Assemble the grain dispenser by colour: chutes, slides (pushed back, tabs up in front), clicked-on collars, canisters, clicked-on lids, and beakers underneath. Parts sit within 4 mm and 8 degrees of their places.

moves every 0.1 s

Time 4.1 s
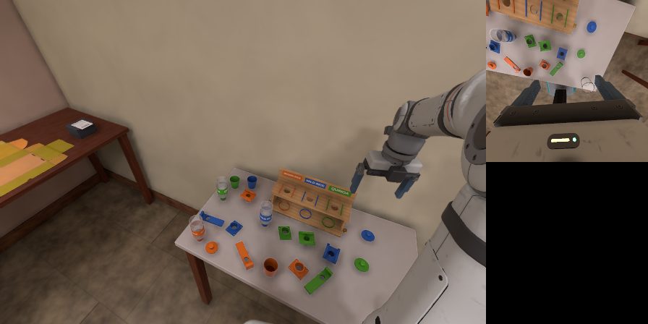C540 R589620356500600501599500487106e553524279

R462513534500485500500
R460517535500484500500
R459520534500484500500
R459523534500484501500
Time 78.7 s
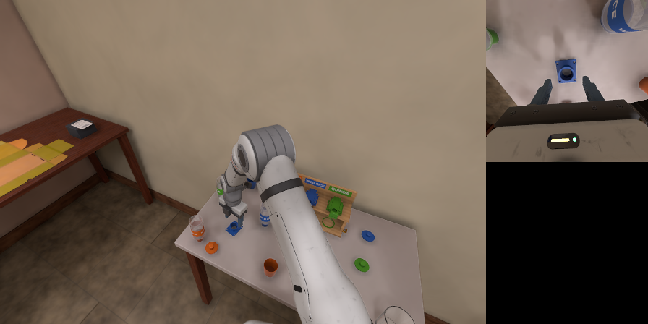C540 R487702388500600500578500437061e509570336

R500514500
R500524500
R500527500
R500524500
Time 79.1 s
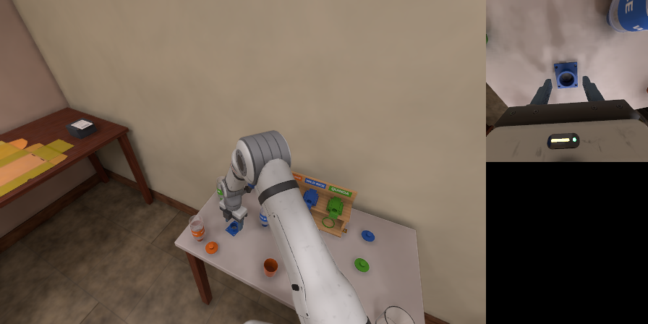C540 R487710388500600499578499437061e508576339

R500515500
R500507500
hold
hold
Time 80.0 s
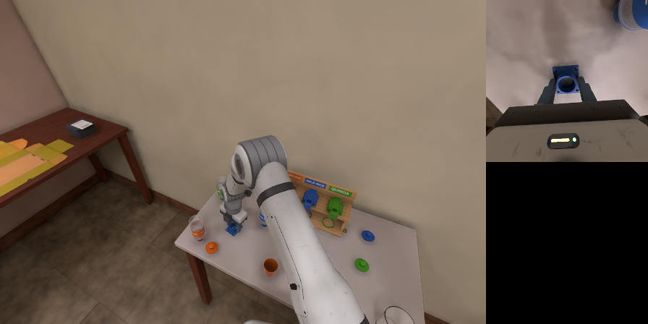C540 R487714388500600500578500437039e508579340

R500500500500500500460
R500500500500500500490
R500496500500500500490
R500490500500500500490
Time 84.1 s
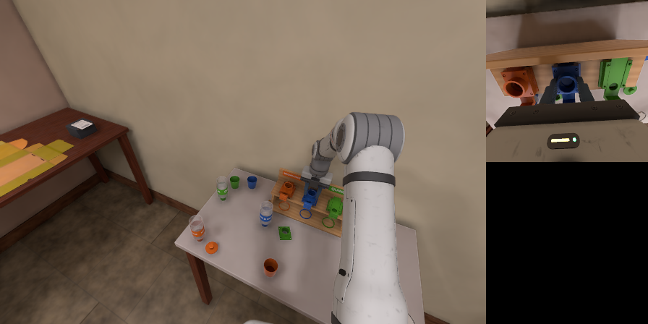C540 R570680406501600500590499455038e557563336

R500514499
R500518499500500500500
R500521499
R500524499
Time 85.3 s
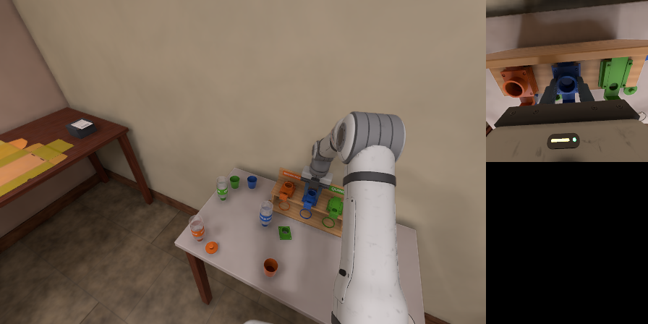C540 R570680406501600500590499455038e557562335

R500496500
hold
hold
hold
R500502500
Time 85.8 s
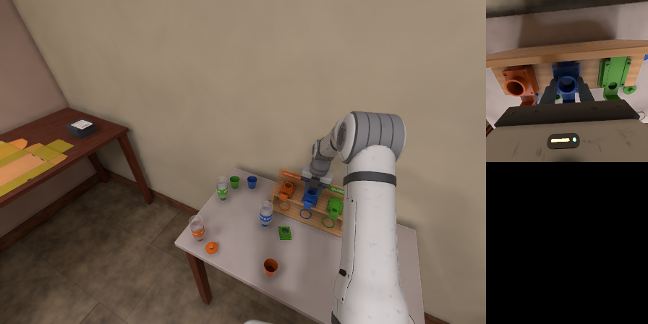C540 R570679406501600500590499455038e557562335

R500504500500500500514
hold
R500501499
hold
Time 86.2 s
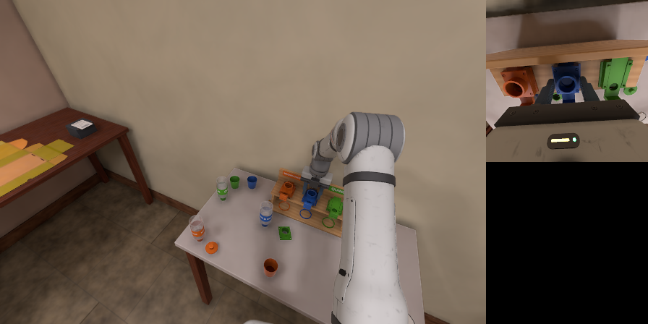C540 R570680406501600500590499455052e557562335

hold
hold
R500494500
R499487500
R496479497500498500500
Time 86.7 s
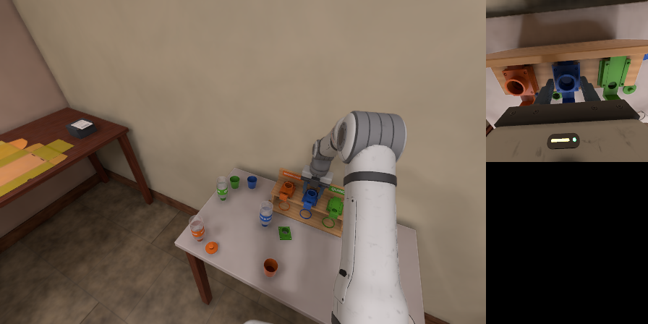C540 R570678405501600500590499455052e557561335

R490475492500495500509
R480476482500490500500
R470482473500485500500
R463494468500482500500
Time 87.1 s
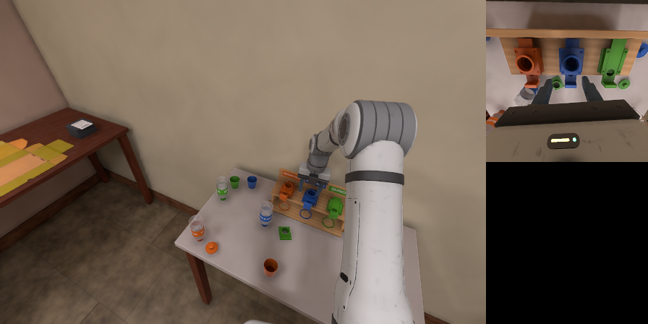C540 R562669399501600501595499467061e552552328

R462506468499482500500
R466521471499483501500
R470532474499485501500
R477542479500488501500
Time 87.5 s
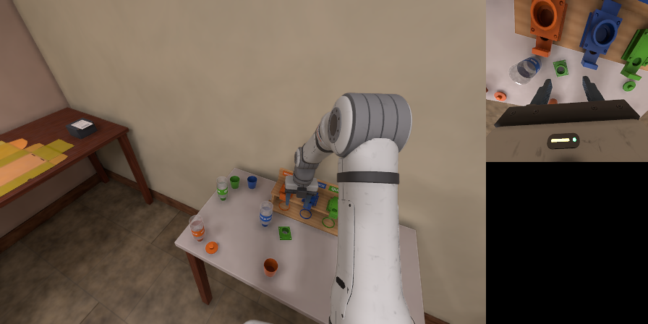C540 R548676387500600500600500491061e546549325

R483547485500492500500
R489547491500495500500
R494543495500497500500
R497533497
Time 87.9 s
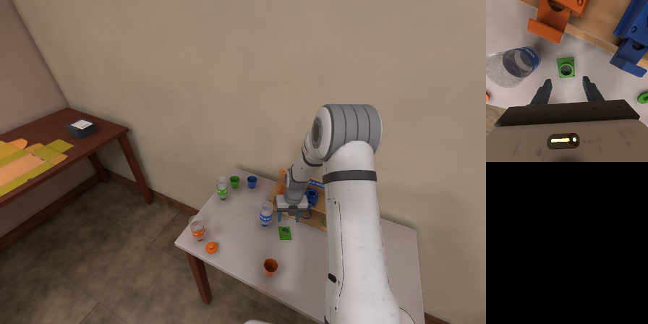C540 R543695383501600500600499500061e543558333

R499523498
R500512499
R500507500
hold
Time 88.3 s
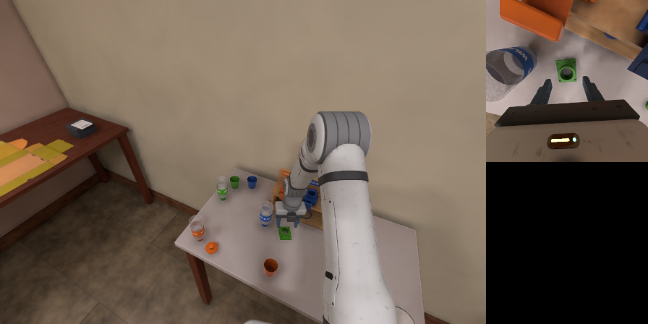C540 R543702382500600500600500500061e543562337

hold
hold
R500506500
R500514500
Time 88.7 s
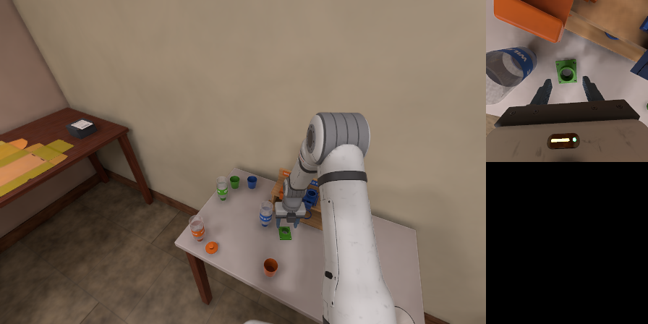C540 R543703383500600500600500500061e543563338

R500524500
R500527500
R500524499
R500516500
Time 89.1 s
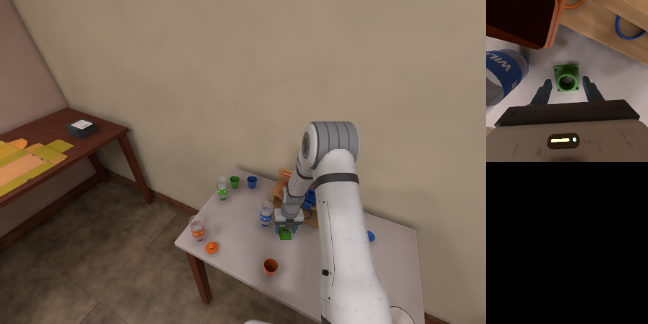C540 R543712382500600500600500500061e543570342

R500507500
hold
hold
hold
R500500500500500500460
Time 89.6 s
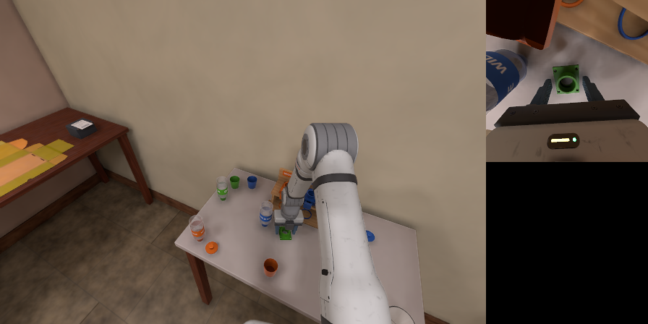C540 R543714383500600500600500500061e543572343

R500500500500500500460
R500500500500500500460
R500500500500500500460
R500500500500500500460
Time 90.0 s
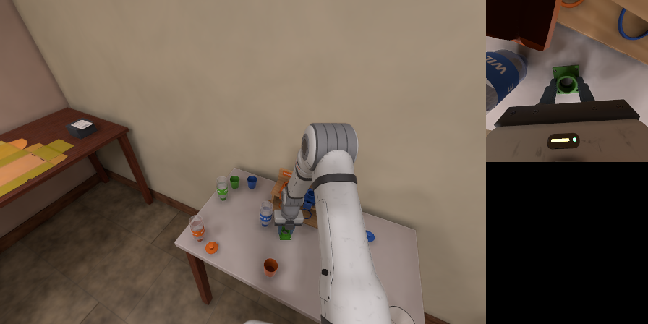C540 R543714383500600500600500500038e543572343

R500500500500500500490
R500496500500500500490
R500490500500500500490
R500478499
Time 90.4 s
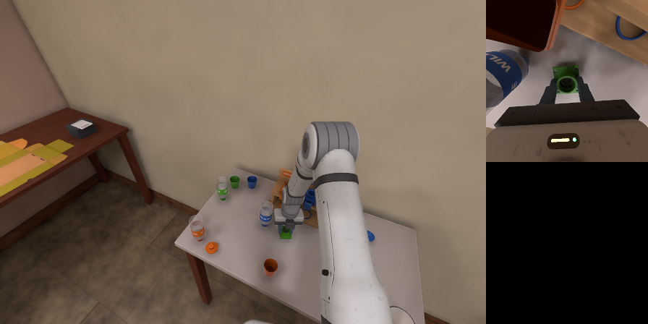C540 R543713383500600500600500500038e543571342

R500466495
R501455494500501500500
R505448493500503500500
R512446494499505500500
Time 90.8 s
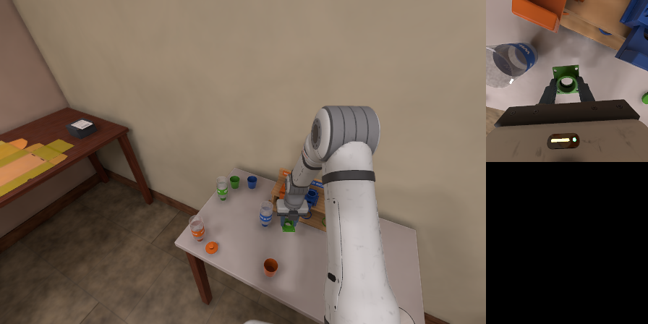C540 R544693380500600501600500497039e543558333

R521448496499507500500
R529453499500509500500
R537459503500511500500
R544467506500513500500
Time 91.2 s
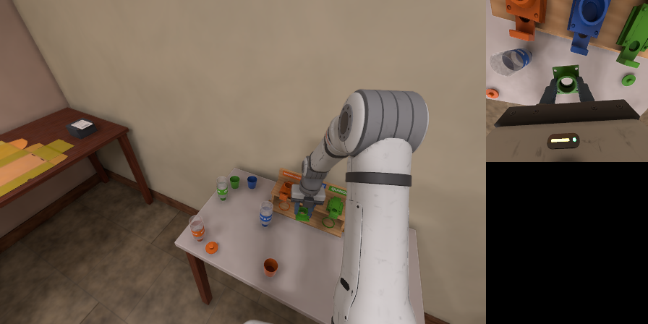C540 R554677380500600500599500486038e549546322

R550476510500514500500
R553486513500515500500
R554494515500515499500
R552503517500513499500
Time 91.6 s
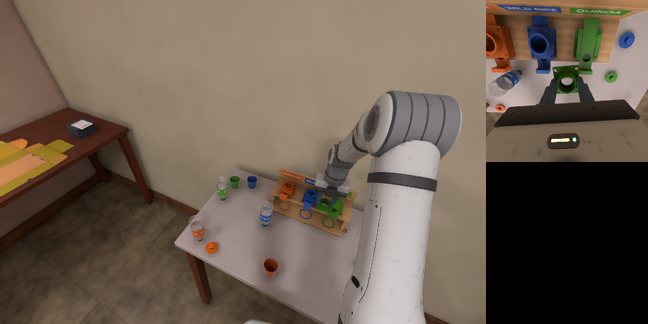C540 R578670386500600500593500464038e559546321

R547510519500511499500
R538513519500509500500
R525513516500506500500
R514511511
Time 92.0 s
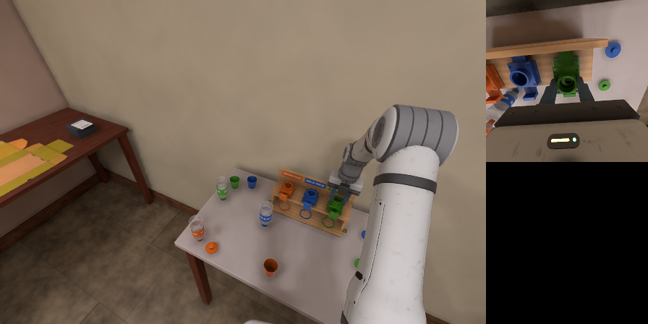C540 R592675393500600500589500454038e568555326

R506507507
R503504503
R501501501
hold
R499499500
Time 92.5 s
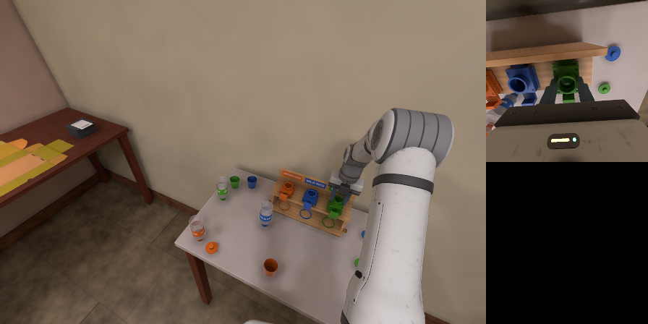C540 R593676394500600500589500454038e569557328

hold
hold
R500503500
R500506500
R500508500
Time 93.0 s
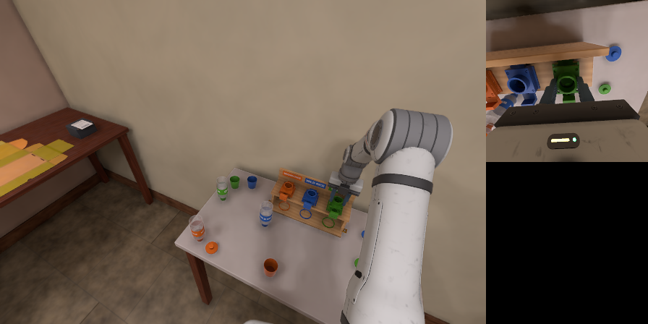C540 R593677394500600500589500454038e569558329

R499508500
R499507499
R500506500
R500506500
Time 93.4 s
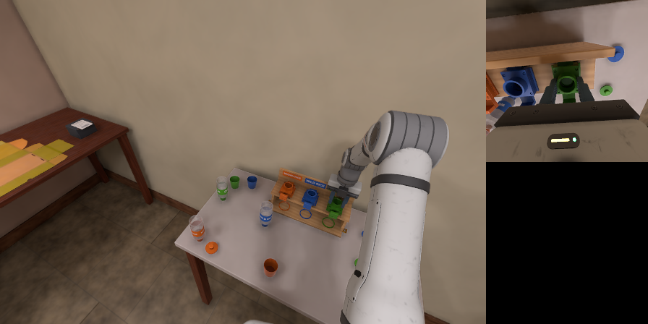C540 R593680394500600500589500454038e569559330

R500509500
R500514499
R500518499
R500521499
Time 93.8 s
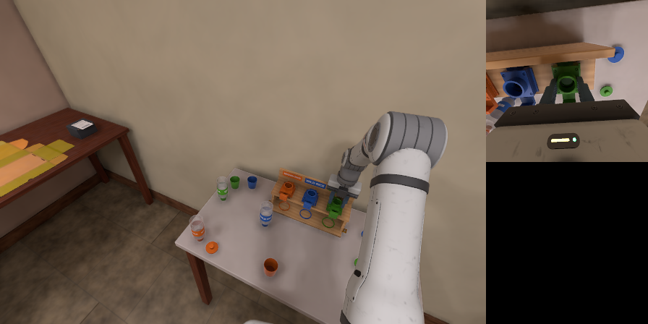C540 R593681395501600501589500454038e570560331

R500524499
hold
R500522500
R500516499
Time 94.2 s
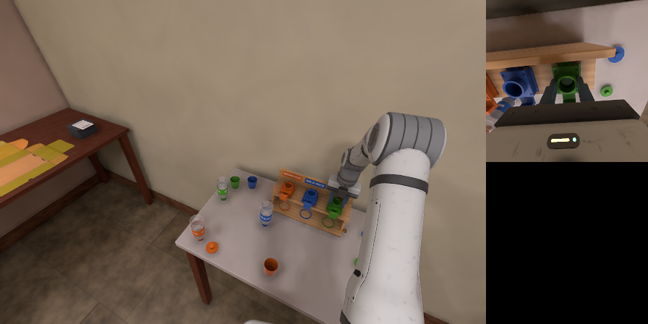C540 R593681396501600501589500454038e570560332

R500510499
R500504499
R500499499
R500497500
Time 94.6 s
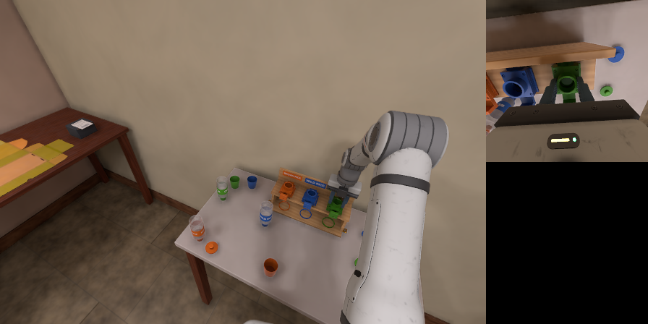C540 R593680394500600500589500454038e569559330

R500495500
hold
hold
hold
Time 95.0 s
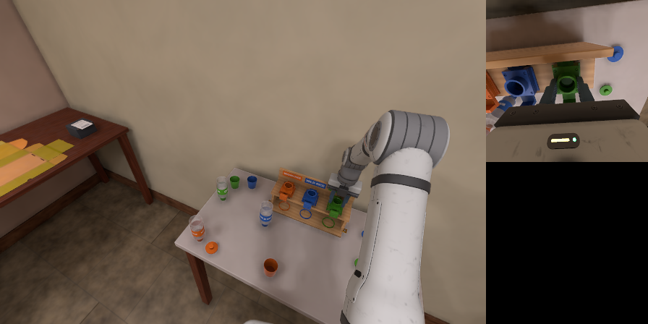C540 R593679394500600500589500454038e569559329

R500502499
R500504499500500500514
R501504499
hold
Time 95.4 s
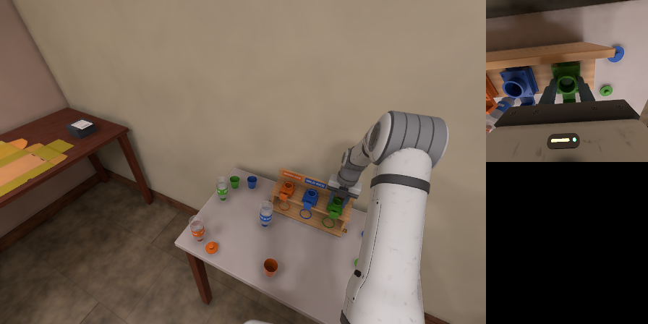C540 R593681394500600500589500454044e570559330

hold
hold
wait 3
R499493500
R499486500
